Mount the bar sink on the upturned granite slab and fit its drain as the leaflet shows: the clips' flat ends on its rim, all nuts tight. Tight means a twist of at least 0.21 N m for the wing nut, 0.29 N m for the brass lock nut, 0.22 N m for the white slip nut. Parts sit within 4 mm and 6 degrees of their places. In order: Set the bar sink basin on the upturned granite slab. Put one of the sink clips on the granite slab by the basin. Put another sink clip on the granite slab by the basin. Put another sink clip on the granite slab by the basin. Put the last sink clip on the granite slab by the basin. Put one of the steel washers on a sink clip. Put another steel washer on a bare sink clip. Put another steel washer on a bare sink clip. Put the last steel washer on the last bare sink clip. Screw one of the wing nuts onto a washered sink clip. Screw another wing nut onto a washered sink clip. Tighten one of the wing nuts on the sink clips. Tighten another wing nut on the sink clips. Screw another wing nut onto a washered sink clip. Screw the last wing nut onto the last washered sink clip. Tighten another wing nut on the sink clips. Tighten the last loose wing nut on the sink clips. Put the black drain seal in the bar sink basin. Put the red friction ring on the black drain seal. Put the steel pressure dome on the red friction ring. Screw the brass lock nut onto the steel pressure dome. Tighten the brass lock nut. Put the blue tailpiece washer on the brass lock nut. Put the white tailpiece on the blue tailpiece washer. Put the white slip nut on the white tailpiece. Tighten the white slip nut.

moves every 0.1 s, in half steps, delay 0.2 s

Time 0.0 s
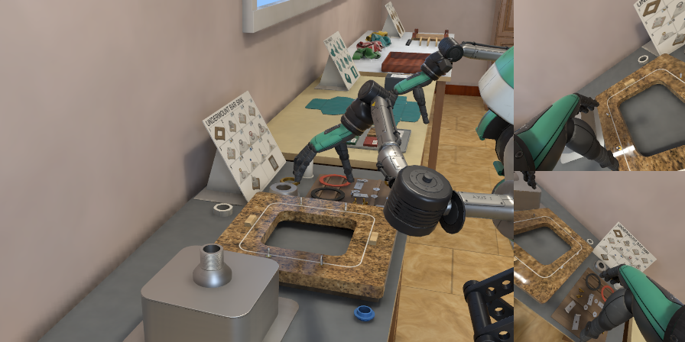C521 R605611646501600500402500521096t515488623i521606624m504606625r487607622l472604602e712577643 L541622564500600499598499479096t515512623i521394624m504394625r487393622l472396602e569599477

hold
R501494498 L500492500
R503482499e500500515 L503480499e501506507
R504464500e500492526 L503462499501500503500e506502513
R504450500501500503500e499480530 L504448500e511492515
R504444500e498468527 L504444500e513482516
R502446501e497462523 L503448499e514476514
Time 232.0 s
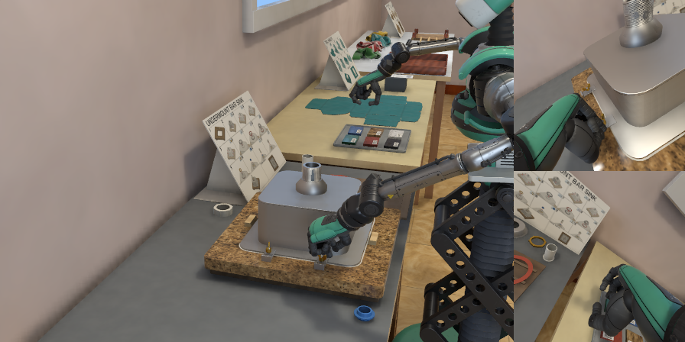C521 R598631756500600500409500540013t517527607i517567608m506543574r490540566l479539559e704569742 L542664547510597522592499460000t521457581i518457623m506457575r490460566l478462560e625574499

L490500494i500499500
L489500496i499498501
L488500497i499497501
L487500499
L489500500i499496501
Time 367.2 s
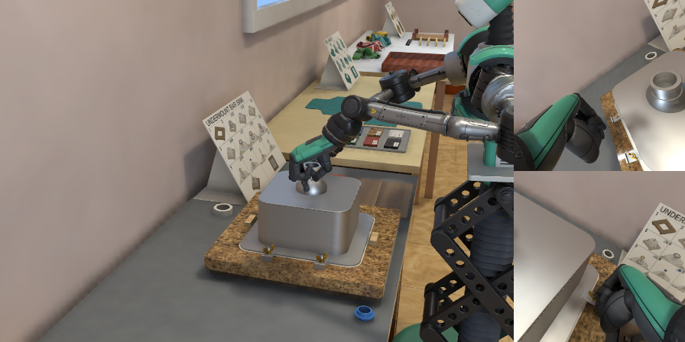C521 R535664636493597477403499523000t521544580i516553626m506544575r490540566l477539560e613603709 L530626556500600500597500476000t522456581i517452625m506457575r490460566l478462560e622577499

R491510485i502486495
R490508487e491496485
R489508489
R489506491i501493497
R491504496i501494497
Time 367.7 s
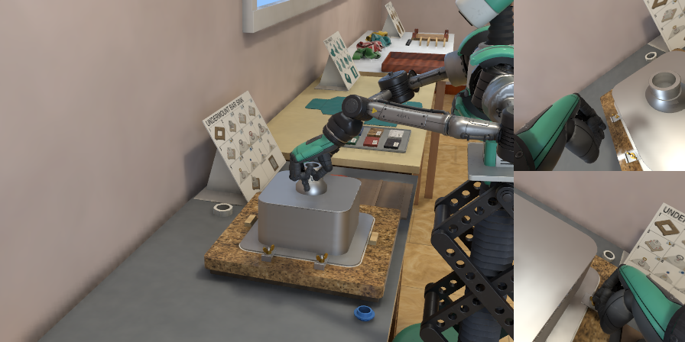C521 R532665636494597477403499523000t521544580i518543623m506544575r490540566l477539560e612602707 L530625557500600500597500476000t522456581i517452625m506457575r490460566l478462560e622577499

R492502503i501496498
R494502509i500498499
R499502513
R506502513i499500500
R508500512i499503501
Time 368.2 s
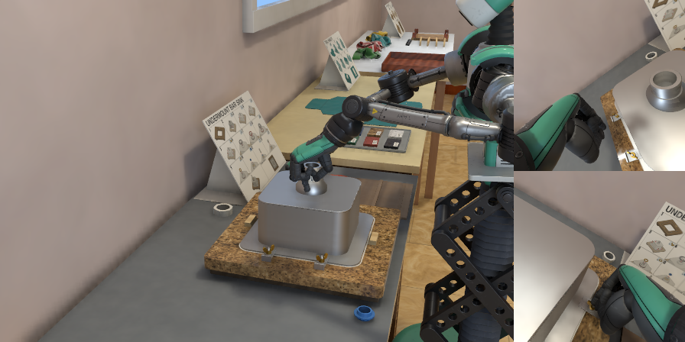C521 R530665637494597476402500522000t521543580i519539621m506544575r490540566l477539560e612602708 L530626556500600500597500477000t522456581i517452625m506457575r490460566l478462560e623577499

R507500509i499504502
R505500509i499505502
Ri499504502
Ri499504501
hold
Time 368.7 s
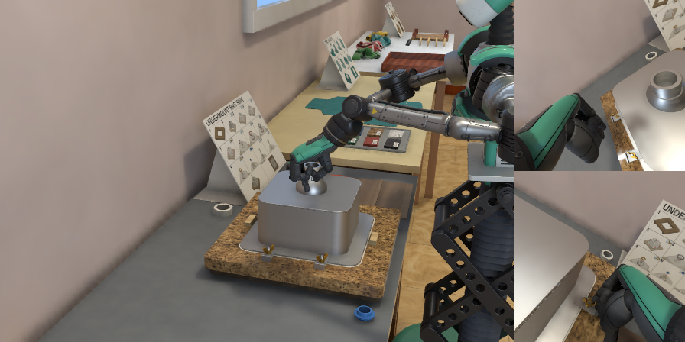C521 R532665640494597476403500522000t521544580i518545624m506544575r490540566l477539560e613602710 L530626556500600500597500477000t522456581i517452625m506457575r490460566l478462560e622577499

hold
R507500503i500502501
R513500505
R517500505
R514500502
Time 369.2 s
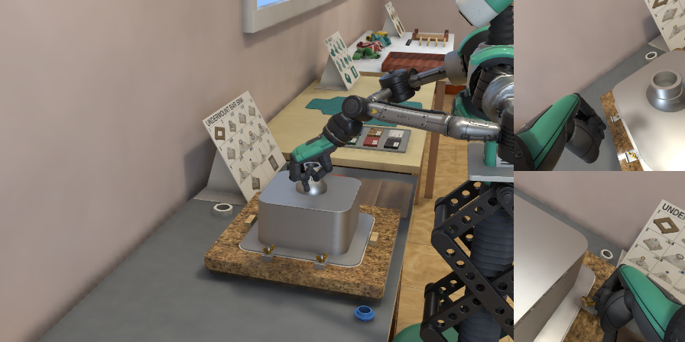C521 R532665640494597476403500522000t521544580i517547624m506544575r490540566l477539560e614602711 L530626556500600500597500477000t522456581i517452625m506457575r490460566l478462560e622577499

R513500499
R510500497i500497499
R510500497i500496499
R508500497
R508500497i501495498
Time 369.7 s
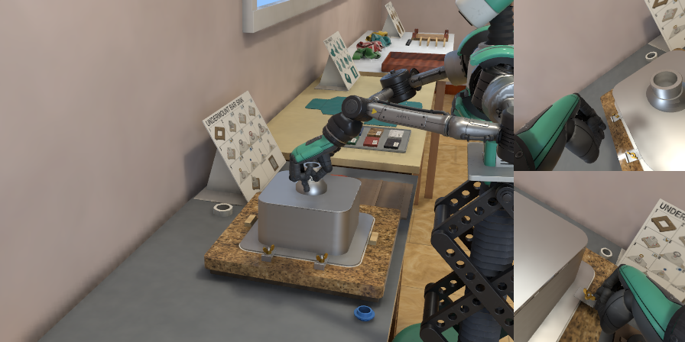C521 R535665640494597476403500523000t521544580i517551625m506544575r490540566l477539560e615603712 L530626556500600500597500477000t522456581i517452625m506457575r490460566l478462560e622577499

R509500495
R507500494
R507500494i501495498
R506500491i500498500
R506500491
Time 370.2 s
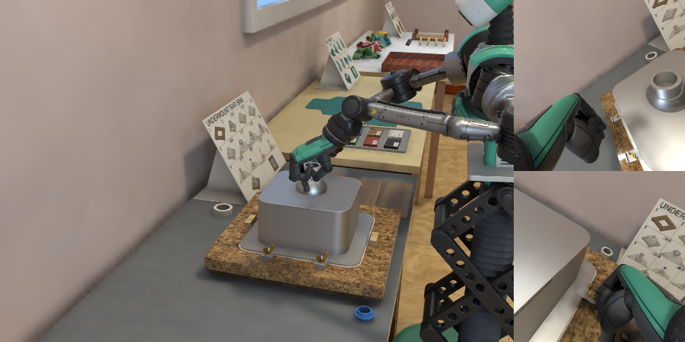C521 R536665639494597476403500523000t521544580i517549625m506544575r490540566l477539560e615603712 L530626556500600500597500477000t522456581i517452625m506457575r490460566l478462560e622577499

R504498491
R504500491i501495498e493494495
R503500488i501494498
R503500488
R501498487
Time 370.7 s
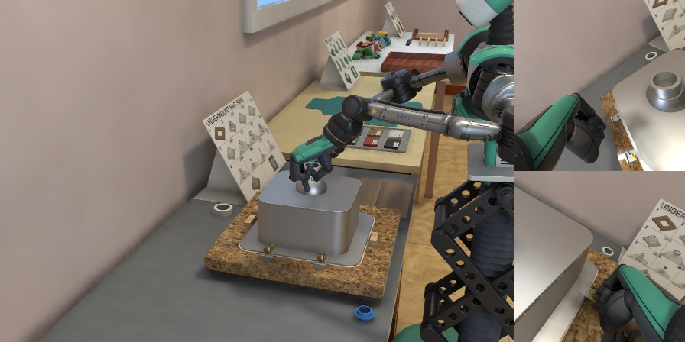C521 R537666638494597476403500523000t521544580i517549625m506544575r490540566l477539560e615603712 L530626556500600500597500477000t522456581i517452625m506457575r490460566l478462560e622577499

R499498487i501495498
R495498485
R491498484
R487498484i500497499
R484498485i500499500
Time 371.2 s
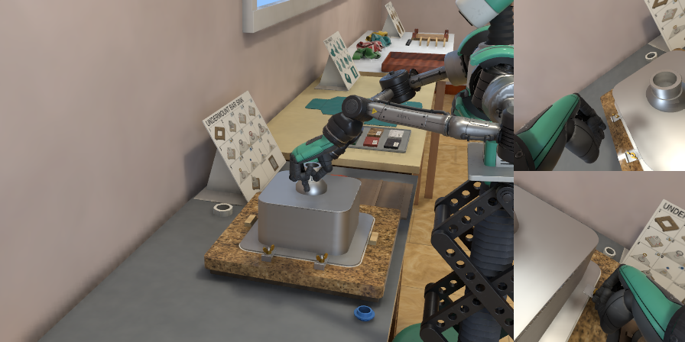C521 R537666636495597476403500523000t521544580i518543623m506544575r490540566l477539560e614603709 L530626556500600500597500477000t522456581i517452625m506457575r490460566l478462560e622577499

R482498491i500501500
R479498498i499502500
R480498503i500501500
R480498507i499502501
R484498513i499503501
